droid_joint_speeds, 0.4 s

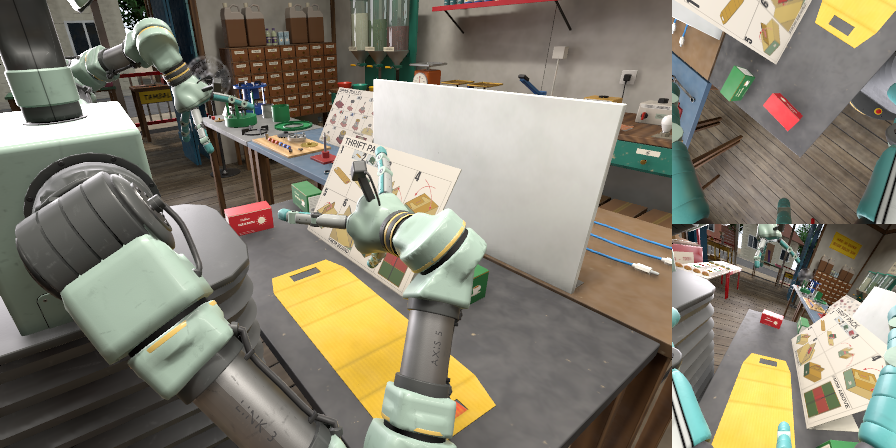R joints 24 37 -4 128 -94 84 -137, 376 -98 268, 6 99 -16, 98 -9 -18, 142, tips 0 -109 127, 95 55 129, -95 55 129. L joints 34 101 1 140 -108 106 -100, 312 383 313, 41 -1 -91, -39 -90 -17, 142, tips 0 109 127, 96 -55 129, -96 -55 129. Torso joints 366. Base. Camera 71 -599 532, 45 78 -44, 85 -52 -4

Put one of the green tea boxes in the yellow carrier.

[0.00, 0.00, 0.00, 0.00, 0.00, 0.00, 0.00, 0.00, 0.000, 0.000, 0.000, 0.000, 0.000, 0.000, 0.000, 0.000, 0.000, 0.41, -0.09, -0.72, -0.10, -0.19, -0.06, 0.46, 0.00, 0.000, 0.000, 0.000, 0.000, 0.000, 0.000, 0.000, 0.000, 0.000, 0.000, 0.000, 0.000, 0.000]
